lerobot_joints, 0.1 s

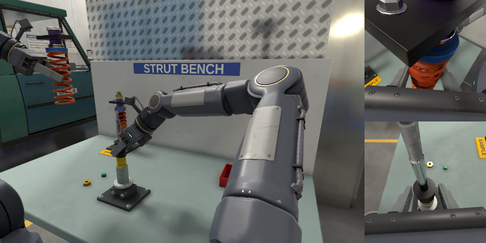R joints -5 59 51 83 -32 39 -37, 464 209 180, -1 72 -69, 100 1 0, 52. L joints 91 12 68 71 28 91 -86, 428 373 412, 43 -73 -53, -86 -51 0, 57. Torso joints 409. Base. Camera -92 -199 455, 91 32 -27, 33 -95 -1
{"right_j1.pos": -4.6, "right_j2.pos": 59.3, "right_j3.pos": 50.6, "right_j4.pos": 82.9, "right_j5.pos": -31.6, "right_j6.pos": 38.8, "right_j7.pos": -36.6, "right_grip.pos": 47, "left_j1.pos": 91.3, "left_j2.pos": 12.1, "left_j3.pos": 68.2, "left_j4.pos": 71.0, "left_j5.pos": 28.4, "left_j6.pos": 91.4, "left_j7.pos": -85.6, "left_grip.pos": 52, "t1.pos": 409.5, "forward.pos": 0.0, "left.pos": 0.0, "turn_left.pos": 0.0}

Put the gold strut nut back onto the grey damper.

{"right_j1.pos": -3.8, "right_j2.pos": 58.2, "right_j3.pos": 51.3, "right_j4.pos": 83.5, "right_j5.pos": -31.1, "right_j6.pos": 39.5, "right_j7.pos": -36.8, "right_grip.pos": 47, "left_j1.pos": 91.4, "left_j2.pos": 12.1, "left_j3.pos": 68.3, "left_j4.pos": 70.9, "left_j5.pos": 28.7, "left_j6.pos": 91.6, "left_j7.pos": -85.5, "left_grip.pos": 43, "t1.pos": 409.8, "forward.pos": 0.0, "left.pos": 0.0, "turn_left.pos": 0.0}
